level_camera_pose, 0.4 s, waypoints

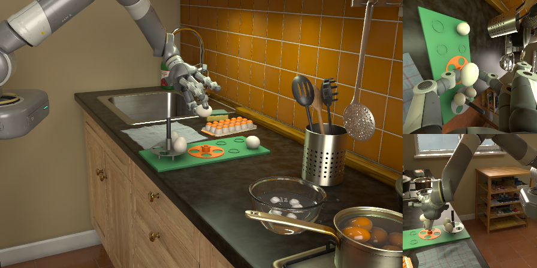R 7 370 1453, 50 68 -54, 19 -69 -70, 36, tips 0 -32 175, 30 106 172, 0 28 178, -30 100 175. Base. Camera 514, 0 30 95, 100 -1 0
R502593613550568446519431430036t500500500i500500500m500500500r500500500 B500500500

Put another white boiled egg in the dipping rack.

R486586604554568451564428473021t500507498i500503498m500489497
